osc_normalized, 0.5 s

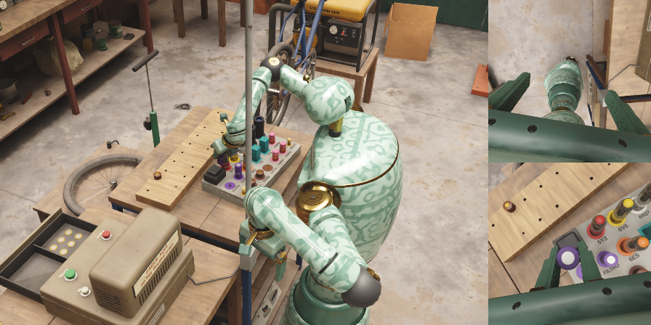R 478 -110 183, 46 -30 -83, -56 -83 0, 26. L 152 452 334, 0 -1 -100, 90 -43 0, 110. Base. Camera -83 1302 1390, 24 -73 -64, -95 -31 0

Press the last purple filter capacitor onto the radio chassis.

[-0.182, 0.056, -0.327, 0.002, 0.000, -0.064, 1.00, 0.000, 0.000, 0.000, 0.000, 0.000, 0.000, -1.00, 0.000, 0.000, 0.000]
